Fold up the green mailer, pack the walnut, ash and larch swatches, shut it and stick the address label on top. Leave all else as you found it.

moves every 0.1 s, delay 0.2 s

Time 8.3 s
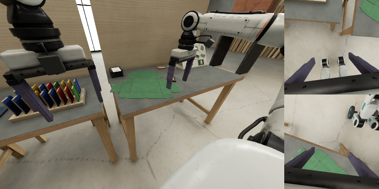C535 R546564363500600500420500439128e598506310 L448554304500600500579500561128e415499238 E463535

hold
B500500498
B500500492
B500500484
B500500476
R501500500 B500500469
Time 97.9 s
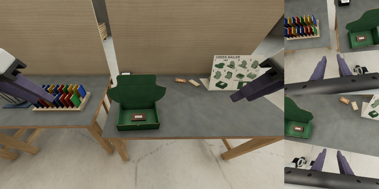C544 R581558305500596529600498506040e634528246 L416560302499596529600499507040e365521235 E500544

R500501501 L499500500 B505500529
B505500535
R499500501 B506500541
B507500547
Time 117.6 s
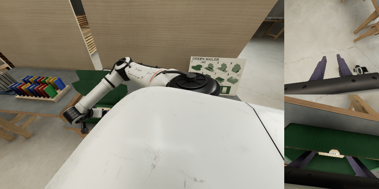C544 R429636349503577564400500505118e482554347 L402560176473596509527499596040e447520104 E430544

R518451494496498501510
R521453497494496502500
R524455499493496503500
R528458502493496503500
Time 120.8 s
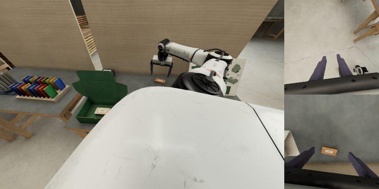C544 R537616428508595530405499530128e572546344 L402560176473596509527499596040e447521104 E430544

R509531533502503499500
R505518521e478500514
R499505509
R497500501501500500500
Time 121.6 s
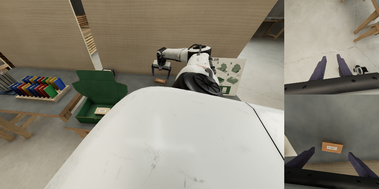C544 R542628441513594532407500537128e560544352 L402560176473596509527499596040e447520104 E430544

hold
R499500500
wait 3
R500516505
R502532510
R504532512
R504524510
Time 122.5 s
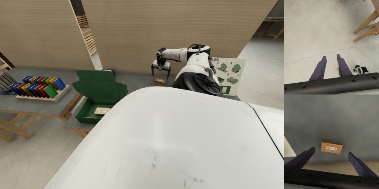C544 R541633442512594531407500537128e554543356 L402560176473596509527499596040e447520105 E430544

R504518508
R502514505
R500508503
hold
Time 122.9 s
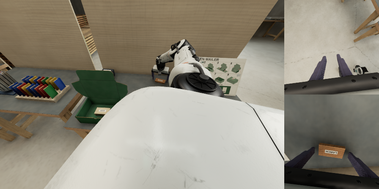C544 R543643447513594532407501536128e539543360 L402560176473596509527499596040e447520104 E430544

R499501499
R499501499500501500460
R500500500500500500460
R500500500500500500460
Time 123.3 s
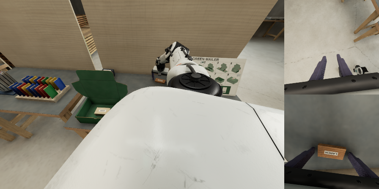C544 R543644447513594532407500537128e538544360 L402560176473596509527499596040e447520104 E430544

hold
R500500500500500500471
R500500500
hold
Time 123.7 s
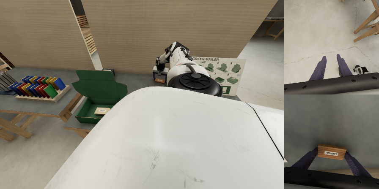C544 R543644447513594532407500537099e538544360 L402560176473596509527499596040e447520104 E430544

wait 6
R501500500
hold
hold
hold
R500494499
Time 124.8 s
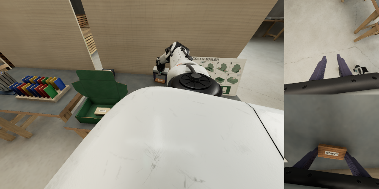C544 R543644447513594532407500537099e538544360 L402560176473596509527499596040e447520104 E430544

R500488498
R498482496
R494477493499499500500e534498490
R492473492499498500500e533499489
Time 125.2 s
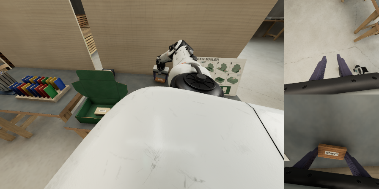C544 R543640446513594532407500537099e545541359 L402560176473596509527499596040e447520104 E430544

R490466488500496500500e535499486
R487459482500493500500e537498483
R484456478500492500500e532498484
R482458474499492500500e527499483
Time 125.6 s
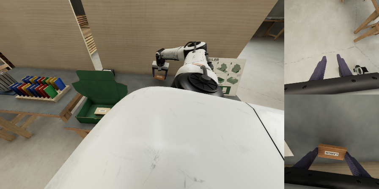C544 R538625440510594532405500531099e561541352 L402560176473596509527499596040e447520104 E430544

R480461470499492500500e521500487
R479463467498492500500e518499487
R478466464498491500500e514498490
R475468462498491500500e511499491
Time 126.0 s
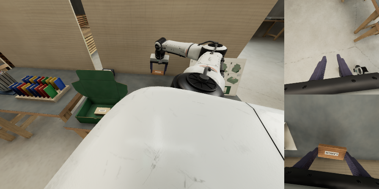C544 R530607428506594533402500520099e571541346 L402560176473596509527499596040e447520104 E430544

R474471461498492500500e508502493
R474473460498492500500
R473476459498491500500
R472478458498491500500
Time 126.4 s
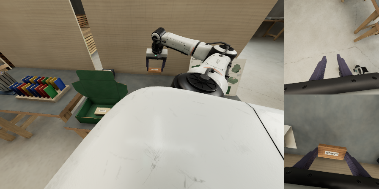C544 R520593412503594533400500508099e576541342 L402560176473596509527499596040e447520104 E430544

R470479458499491500500e498501502
R468481456498491500500e492503507
R467484456498491500500
R467487457498491500500
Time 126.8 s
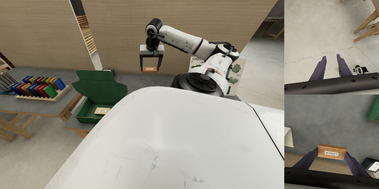C544 R508583394499594533400500496099e575541343 L402560176473596509527499596040e447520104 E430544

R466489456499491500500
R464492455499491500500
R463495457499491500500
R462498459498491500500
